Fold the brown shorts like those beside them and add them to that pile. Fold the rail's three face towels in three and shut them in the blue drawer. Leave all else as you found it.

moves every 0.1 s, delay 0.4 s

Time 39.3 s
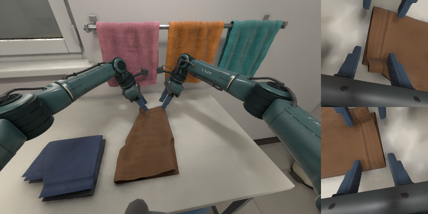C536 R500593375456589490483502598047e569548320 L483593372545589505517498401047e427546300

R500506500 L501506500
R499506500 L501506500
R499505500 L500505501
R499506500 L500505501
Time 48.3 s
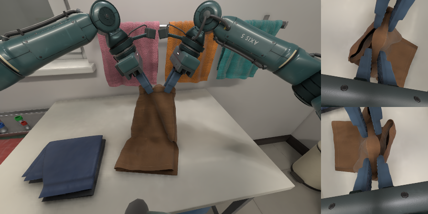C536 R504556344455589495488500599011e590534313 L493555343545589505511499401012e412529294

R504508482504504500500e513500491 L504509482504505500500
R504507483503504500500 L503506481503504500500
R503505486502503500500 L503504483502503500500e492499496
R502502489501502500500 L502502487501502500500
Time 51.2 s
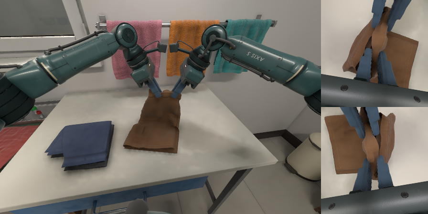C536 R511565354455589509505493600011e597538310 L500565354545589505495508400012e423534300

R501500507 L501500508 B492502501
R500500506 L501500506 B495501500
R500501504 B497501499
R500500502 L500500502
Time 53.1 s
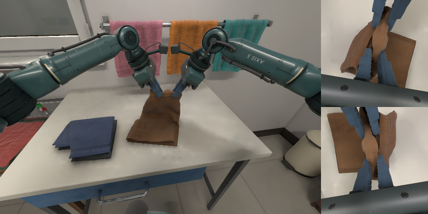C536 R512567353455588515505486599012e600539308 L500567354546588510495514401012e419536298

R499510480506500499500 L499510480506500499500
R499512481506501500500 L499512481505500499500
R499514482506501500500 L499514481505500500500
R499515483506500499500 L499515482506501500500
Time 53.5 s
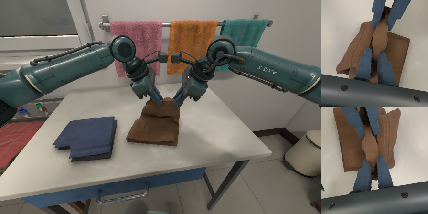C536 R512570345455587521505479598012e604540305 L501569346546587516495521402012e413536296

R499516483506500499500 L499515483506501500500
R499517484506500499500 L499516484506500500500
R499517485506500499500 L499516485506500500500
R499518486506500499500 L499518485506500500500
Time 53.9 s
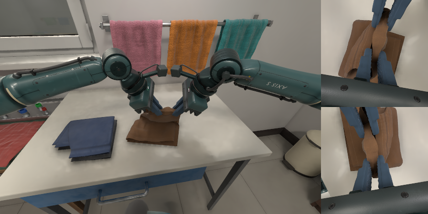C536 R511575337456585529506471595012e607541302 L500574337547585524495529404012e406538292

R499519487506500500500 L499519486505500500500
R499520488505500500500e502507498 L499520488505500499500e494507495
R499520490505500500500e500502499 L499520490506500499500e494509496
R500519492505500499500e501511499 L499518491505500500500
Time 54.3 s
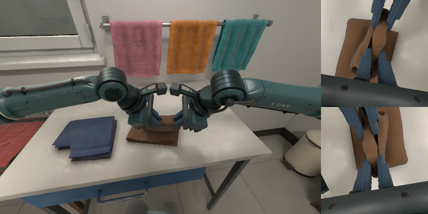C536 R511581330457583536505462592012e609544300 L500581330547583531495538408012e402541290

R500517494504500499500e498514500 L500517493504500500500
R500513496503500500500 L500513496503500500500
R500509497503500500500 L500510498502500500500
R500505499 L500505499
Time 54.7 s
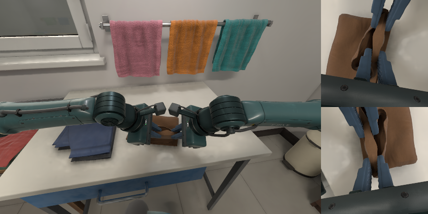C536 R510590325457579542505455589012e610547300 L499589325548579538495545411012e399545288

hold
hold
hold
R500500500
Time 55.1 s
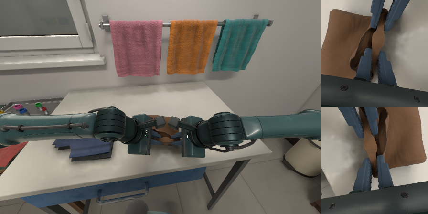C536 R510595322457577547504450587012e610551299 L499595323548577542495550413012e398549287

R500500498498500500516 L500500498499500500516
R500501493495500500500 L500501493496500500500
R499502487492501501518 L499502487492500500518
R499502481488501501500 L499502482489500500500
R498499479486500501504 L499499480487500501504
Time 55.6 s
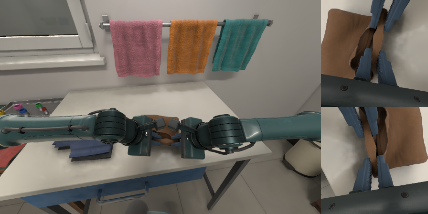C536 R510596322457577547504450587013e610552299 L499595323547578542495550413013e398549287

R498493481486500501500 L499494481486500501500
R499488485487500501503 L499488486486500501500
R499485491489499501500 L498485491489500501500
R500484496492499501500 L498484495492500500505
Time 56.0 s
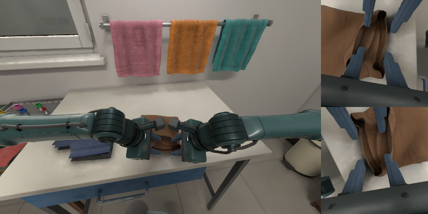C536 R510596315457583534505465593039e609551300 L499596316547583530495536407039e398548287

R502485500495500500500 L496485499495500500500
R503486501497500500505 L494486501497500500503
R504487503497500500500e505490497 L492487502497500500500
R506486504497500500500 L491487503497500500500
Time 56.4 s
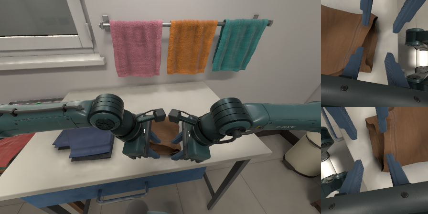C536 R510591311456587521505479598042e609548300 L498591312546587517495522403043e398545288

R507486506497500500500 L491487504497500501500
R508487507497500501505 L490488505497500501505
R510488509497500501500 L488488507497500500500
R511489511497500500503 L486489509497500500500
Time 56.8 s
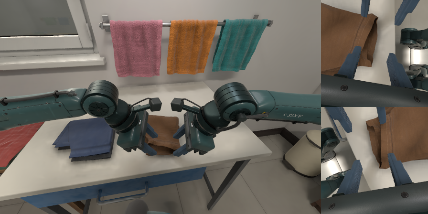C536 R511585312456588517505484599047e610545299 L496585312547588512495516401047e397543287

R512489513498500500500 L485490511
R513489516498500500500 L484490513498500500505
R514490518497500500500 L482491515497500500500
R515491519497500500504 L482492517497500500500
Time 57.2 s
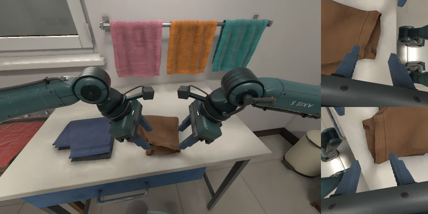C536 R516579316455589512506489599055e614542296 L490579315546588508495512401052e394540284

R514493519497500500500 L483493517497500500500e497495497
R512494517 L485495515498500501503e498495498
R509496514499500500500 L488497512499500501500
R506498510 L493498508499500500500
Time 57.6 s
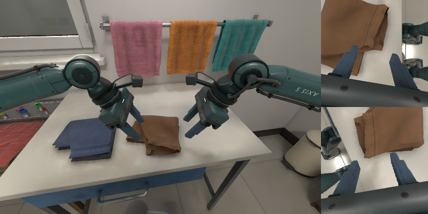C536 R521576322455589509506492600058e615542294 L484576320546589505495508400057e393540283

hold
L499500501
hold
L500500500
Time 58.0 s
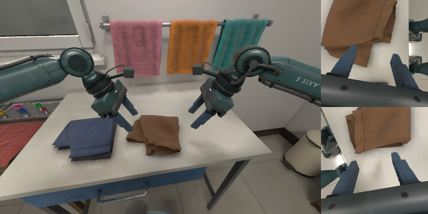C536 R525573329455589507506495600059e616541293 L478573326546589503495506400060e392539282

B504499500
B515497500
B530494501
B544491501
B551489501
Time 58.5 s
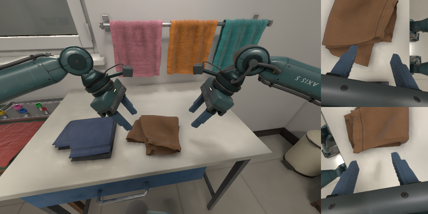C536 R525573330455589507506495600059e616541293 L478573327546589502495505400060e392539282

B549489500
B538492500
B521496500
hold
